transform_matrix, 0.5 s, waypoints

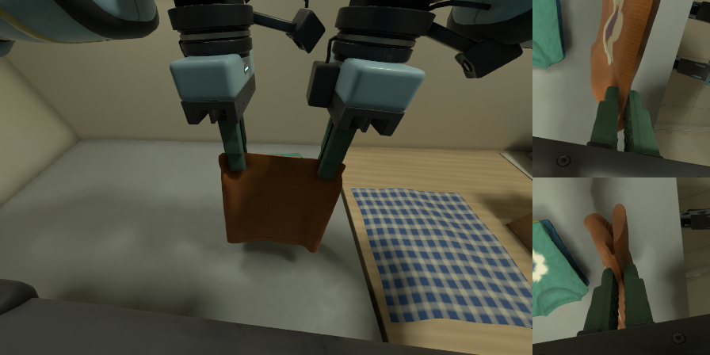R 387 -56 1085, -15 7 -99, -99 -1 15, 8. L 387 64 1085, -15 -7 -99, -99 0 15, 7. Base. Head 6 49. Camera 210 8 1253, 66 7 -75, 10 -99 0
right matrix: -0.003 -0.989 -0.151 0.387 -0.998 -0.007 0.067 -0.056 -0.068 0.151 -0.986 1.085; gripper: 0.008
left matrix: 0.013 -0.989 -0.146 0.387 -0.998 -0.004 -0.068 0.064 0.067 0.146 -0.987 1.085; gripper: 0.007
base: 0.000 0.000 0.000
head: 0.100 0.851

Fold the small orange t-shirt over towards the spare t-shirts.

right matrix: -0.003 -0.988 -0.151 0.387 -0.998 -0.008 0.068 -0.056 -0.068 0.151 -0.986 1.085
left matrix: 0.014 -0.989 -0.145 0.387 -0.998 -0.004 -0.068 0.064 0.067 0.146 -0.987 1.085; gripper: 0.008
